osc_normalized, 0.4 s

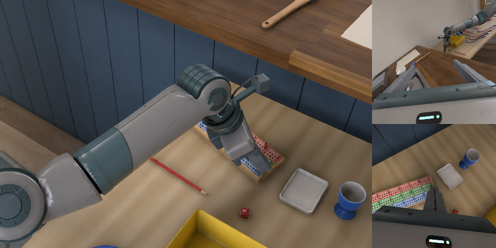R 822 -240 41, 50 6 -87, 12 -99 0, 3. L 660 269 320, 42 -86 -29, -88 -32 -34, 128. Camera 605 -835 797, 7 69 -72, 100 -9 1

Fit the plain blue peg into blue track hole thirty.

[-0.001, 0.001, -0.027, 0.000, 0.000, 0.000, 0.99, 0.000, 0.000, 0.000, 0.000, 0.000, 0.000, -1.00]
